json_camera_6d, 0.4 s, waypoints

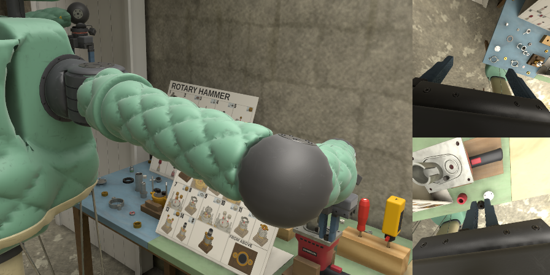R 302 242 1057, -1 95 32, 74 22 -63, 15. L -518 -302 1770, -1 95 32, 81 20 -56, 110. Base. Camera 762, 1 -95 -32
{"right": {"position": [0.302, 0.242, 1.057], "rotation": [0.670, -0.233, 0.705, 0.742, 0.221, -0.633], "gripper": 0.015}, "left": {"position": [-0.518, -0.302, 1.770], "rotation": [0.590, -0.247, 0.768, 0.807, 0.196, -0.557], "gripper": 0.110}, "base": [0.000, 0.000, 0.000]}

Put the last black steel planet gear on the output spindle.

{"right": {"position": [0.233, 0.129, 1.128], "rotation": [0.670, -0.231, 0.705, 0.742, 0.222, -0.632], "gripper": 0.000}, "left": {"position": [-0.519, -0.301, 1.770], "rotation": [0.590, -0.248, 0.768, 0.807, 0.196, -0.557], "gripper": 0.110}, "base": [0.000, 0.000, -0.001]}
